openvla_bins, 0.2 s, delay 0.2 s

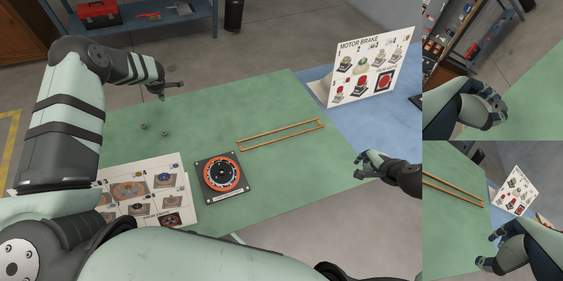R 449 86 578, 0 49 87, 38 -81 45, 20, tips 12 16 104, 13 62 105, 5 36 62, -8 34 55. L -214 -191 810, 0 50 87, 42 79 -45, 18, tips 13 -24 104, 20 -55 106, 6 -55 105, -8 -35 48. Base. Head 12 60. Camera 717, 0 -50 -87

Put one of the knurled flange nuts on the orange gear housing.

129 129 128 128 128 128 65 128 128 128 128 128 128 128 128 128 128 128 128 129 128 127 128 128 128 11 128 128 128 128 128 128 128 128 128 128 128 128 112 98 128 128 128
